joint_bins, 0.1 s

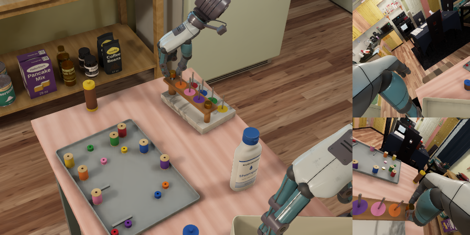R joints 56 105 -68 117 54 -29 53, 499 -622 999, 6 0 -100, 98 -21 6, 7, tips 22 39 153, 24 77 155, 9 55 79. L joints 105 46 -63 112 66 -98 58, 686 158 1330, 0 0 -100, -100 0 0, 119, tips 22 14 152, 30 -130 154, 6 -130 154. Torso joints 532. Base. Camera 1052 411 1886, -35 -64 -68, -88 47 2

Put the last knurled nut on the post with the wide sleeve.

132 125 127 132 118 109 155 0 128 128 128 128 128 128 128 128 128 128 128 128 128 128 128 128 255 128 128 128 128 128 128 128 128 128 128 128 128 128
